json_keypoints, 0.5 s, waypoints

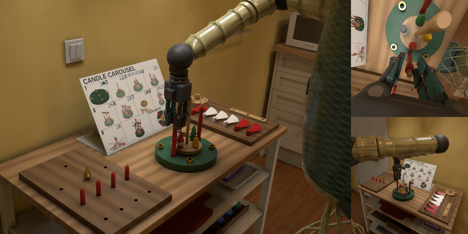R 628 -254 172, 0 0 -100, -97 26 0, 32. Base. Camera 143 893 752, 36 -84 -41, -91 -41 6
{"arm": {"points": [627.5, -253.8, 291.6, 653.0, -260.4, 171.7, 602.9, -246.9, 171.5]}, "base": [0.0, 0.0, 0.000]}

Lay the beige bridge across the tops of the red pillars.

{"arm": {"points": [627.5, -253.8, 309.9, 661.8, -262.8, 190.0, 594.3, -244.6, 189.7]}}
